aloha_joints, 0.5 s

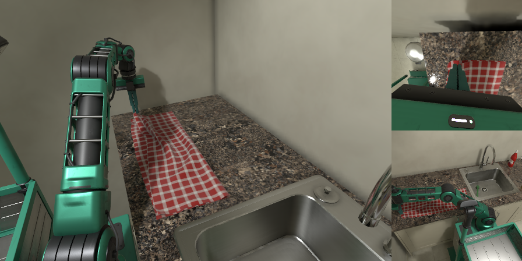R joints -72 46 10 53 45 78 -46, 491 643 961, 0 0 -100, 99 -16 0, 2. Camera 396 -430 1444, 30 81 -51, 92 -38 -5
[-1.259, 0.795, 0.183, 0.924, 0.791, 1.369, -0.799, 0.02]

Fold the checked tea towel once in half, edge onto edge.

[-1.234, 0.801, 0.243, 0.964, 0.804, 1.311, -0.781, 0.02]
